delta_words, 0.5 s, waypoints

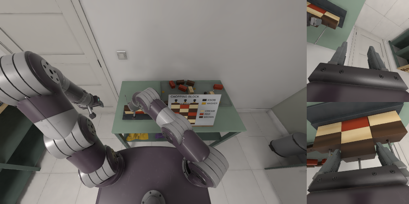R -129 789 520, -1 84 54, -100 0 -2, 94. L -357 584 383, -11 93 35, -96 0 -29, 56. Base. Head 0 54. Camera 941, 0 81 58, 100 0 0

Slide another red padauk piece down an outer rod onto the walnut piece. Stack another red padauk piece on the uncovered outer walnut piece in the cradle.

R left 11 up 72 near 53 tipaway 0 close 38 L right 1 up 1 B500501500 E501500
